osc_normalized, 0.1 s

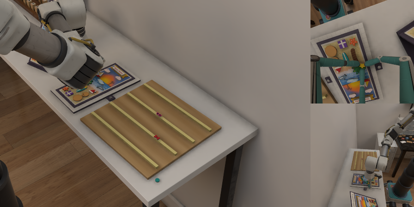R 430 200 -5, 1 -1 -100, 69 72 0, 17, tips 0 -15 167, 13 8 167, -13 7 168. Base. Camera -70 -912 925, 45 62 -65, 81 -59 0

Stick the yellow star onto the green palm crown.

[0.000, 0.000, 0.000, 0.000, 0.000, 0.000, 0.91, 0.000, 0.006, 0.000, -0.006, -0.006, 0.000, 0.004, -0.007, 0.000, 0.000, 0.000, 0.000]
